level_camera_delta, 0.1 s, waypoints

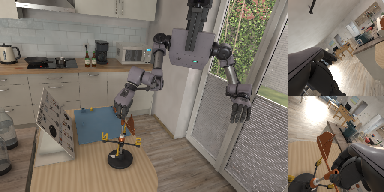R -51 476 759, -7 100 1, -41 -2 -91, 9, tips 15 34 124, 21 58 125, 5 57 125, -12 43 56, -28 40 51. L 500 434 750, -26 84 -47, 43 54 72, 96, tips 15 12 123, 26 -105 124, 5 -106 125, -16 -106 122, -40 -102 103. Base. Camera 765, 5 42 91, 99 -11 0

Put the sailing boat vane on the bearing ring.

R500507500500500500491t502523491i499489496m500487493r500499501l500499501 L500500500501499499500 B500500500
